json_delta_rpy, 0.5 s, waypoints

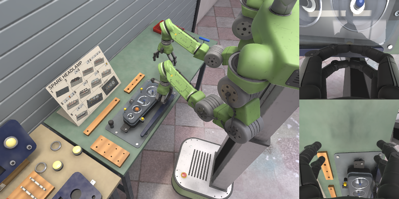R 465 -279 134, 0 1 -100, -97 25 0, 114, tips 19 -65 147, 18 65 147, -18 65 147, -18 -65 146. L 393 -31 65, 0 0 -100, -26 -96 0, 0, tips 19 7 131, 18 -6 131, -18 -7 131, -18 7 132. Base. Camera 215 751 1094, 20 -58 -79, -94 -33 0

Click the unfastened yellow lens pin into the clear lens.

{"right": {"position": {"x": -1.3, "y": 0.4, "z": 0.8}, "rotation": {"roll": -0.4, "pitch": 0.5, "yaw": 0.0}, "grip": 0.91, "thumb": {"thumb_x": 0.3, "thumb_y": -0.7, "thumb_z": 0.0}, "index": {"index_x": 0.0, "index_y": 0.1, "index_z": -0.3}, "middle": {"middle_x": 0.0, "middle_y": 0.4, "middle_z": 0.2}, "ring": {"ring_x": 0.0, "ring_y": -0.1, "ring_z": -0.1}}, "left": {"position": {"x": -3.5, "y": 1.7, "z": -25.3}, "rotation": {"roll": -0.4, "pitch": 0.0, "yaw": -0.3}, "thumb": {"thumb_x": -0.1, "thumb_y": -6.4, "thumb_z": -5.0}, "index": {"index_x": 0.0, "index_y": 11.6, "index_z": -7.1}, "middle": {"middle_x": 0.0, "middle_y": 12.5, "middle_z": -7.7}, "ring": {"ring_x": 0.0, "ring_y": -12.6, "ring_z": -7.7}}, "base": {"forward": 0.2, "left": -0.4, "turn_left": 0.0}}
